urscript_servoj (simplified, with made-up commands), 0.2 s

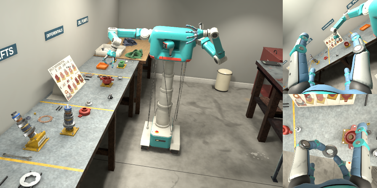R joints 34 88 -35 106 69 -84 -109, 434 -545 249, 22 -30 -93, -69 62 -36, 32, tips 0 -23 112, 85 0 117, 0 23 111, -76 0 122. L joints 55 41 -3 108 -66 71 -103, 415 116 566, 2 -99 -14, -99 -4 12, 126, tips 0 73 123, 73 0 123, 0 -73 123, -73 0 123. Torso joints 556. Base. Camera 2442 1 957, -90 -10 -43, -14 99 6
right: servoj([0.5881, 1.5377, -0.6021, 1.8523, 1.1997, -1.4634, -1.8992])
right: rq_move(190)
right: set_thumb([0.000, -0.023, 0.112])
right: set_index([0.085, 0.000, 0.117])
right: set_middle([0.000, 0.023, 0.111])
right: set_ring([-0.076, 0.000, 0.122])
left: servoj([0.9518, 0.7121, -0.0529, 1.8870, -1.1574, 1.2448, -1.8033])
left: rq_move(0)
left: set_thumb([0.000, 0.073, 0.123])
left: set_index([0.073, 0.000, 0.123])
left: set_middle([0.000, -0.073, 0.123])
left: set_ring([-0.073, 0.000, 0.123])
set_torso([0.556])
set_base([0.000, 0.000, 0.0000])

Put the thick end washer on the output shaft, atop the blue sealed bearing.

right: servoj([0.5926, 1.5319, -0.6043, 1.8467, 1.1976, -1.4672, -1.9019])
right: rq_move(220)
right: set_thumb([0.000, -0.010, 0.104])
right: set_index([0.086, 0.000, 0.117])
right: set_middle([0.000, 0.003, 0.099])
left: servoj([0.9525, 0.7104, -0.0543, 1.8808, -1.1568, 1.2465, -1.8077])
set_base([0.039, 0.000, 0.0000])
